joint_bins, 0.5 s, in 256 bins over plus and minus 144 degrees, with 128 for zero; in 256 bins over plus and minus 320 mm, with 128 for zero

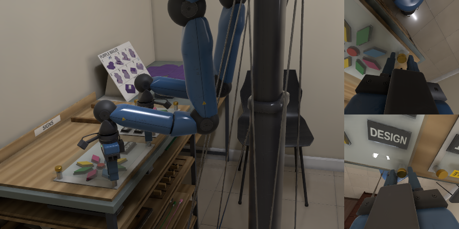R joints -42 3 103 0 -106 10, 356 36 880, -1 0 -100, 53 -85 0, 35. L joints 31 -13 119 0 -107 -167, 313 356 881, 0 0 -100, -69 72 0, 35. Torso joints 747. Base. Camera -429 1335 1533, 43 -83 -35, -90 -44 -5

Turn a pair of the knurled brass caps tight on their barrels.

128 128 128 128 128 93 51 128 128 128 128 128 128 94 128 128 128 128
